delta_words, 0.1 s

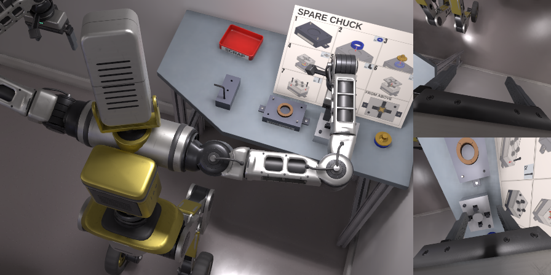R 341 1296 792, 1 100 0, 33 0 94, 64. L -476 1174 961, 0 100 0, -95 0 31, 110. Base. Camera 1408, -2 88 47, 100 2 0

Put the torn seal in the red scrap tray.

R left 57 up 8 away 19 tipleft 1 open 8 L right 0 B500500500
